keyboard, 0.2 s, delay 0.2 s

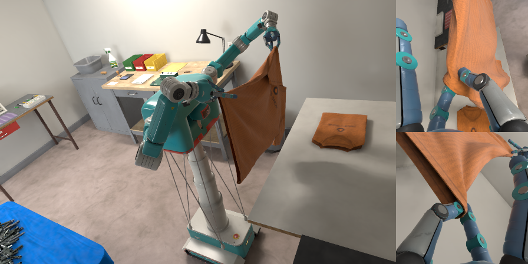R -28 475 974, 68 48 55, 38 -88 30, 0, tips 0 -2 123, 75 0 122, 0 4 127, -75 0 122. L 271 544 1482, -16 52 -84, -99 -9 13, 0, tips 0 2 125, 83 0 119, 0 -11 126, -83 0 119. Base. Camera 2000, -13 54 83, 97 23 0

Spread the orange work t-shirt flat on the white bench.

R> a11 f4 w11 L> a11 f5 w11
